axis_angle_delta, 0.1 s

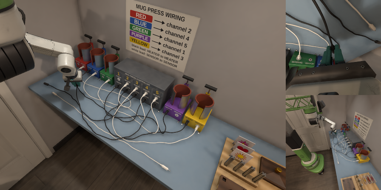R 666 271 77, 31 29 -91, -67 74 1, 14. Base. Camera 228 -443 736, 63 36 -69, 55 -83 8

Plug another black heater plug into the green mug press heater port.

position: 3.8 -1.1 0.1; rotation: -0.02 -0.02 -1.00 16.5; gripper: 0.0
base: 0.0 0.0 0.0
